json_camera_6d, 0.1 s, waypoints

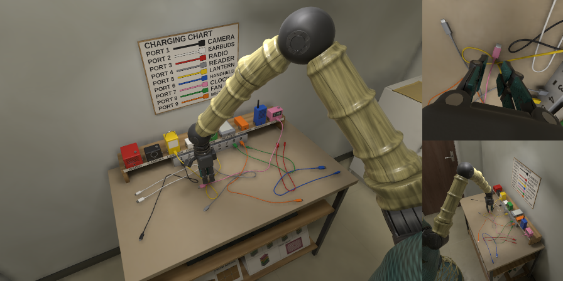R -17 150 1048, 11 75 65, -31 -59 74, 30. Base. Camera 852, -5 -76 -64
{"arm": {"position": [-0.017, 0.150, 1.048], "rotation": [-0.944, 0.281, -0.170, -0.310, -0.594, 0.742], "gripper": 0.030}, "base": [0.000, 0.000, 0.000]}

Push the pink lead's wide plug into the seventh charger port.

{"arm": {"position": [-0.016, 0.165, 1.060], "rotation": [-0.950, 0.268, -0.161, -0.296, -0.599, 0.744], "gripper": 0.030}, "base": [0.000, 0.000, 0.000]}
